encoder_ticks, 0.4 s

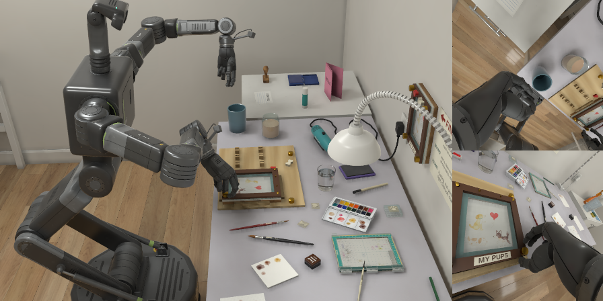R joints 90 36 -106 126 46 -101 128, 414 -153 57, 0 0 -100, 81 -58 0, 32, tips 15 23 125, 24 70 125, 7 70 125, -10 40 66, -21 39 60. L joints 116 79 -109 87 119 -91 92, 422 402 201, -9 -88 -47, -5 -46 88, 23, tips 15 -27 124, 24 -66 125, 6 -66 125, -10 -40 66, -21 -39 59. Torso joints 231. Base. Camera 513 -1607 1117, -5 85 -53, 100 3 -5
3069,2463,847,3486,2567,902,3507,32,15,23,125,24,70,125,7,70,125,-10,40,66,-21,39,60,3367,2950,811,3038,3398,1016,3090,23,15,-27,124,24,-66,125,6,-66,125,-10,-40,66,-21,-39,59,231,0,0,2048

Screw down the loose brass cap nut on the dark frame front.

3167,2660,733,3541,2469,1377,2949,33,15,23,125,24,70,125,7,70,125,-10,40,66,-21,39,60,3366,2950,810,3036,3399,1017,3088,24,15,-27,124,24,-66,125,6,-66,125,-10,-40,66,-22,-39,59,231,0,0,2048
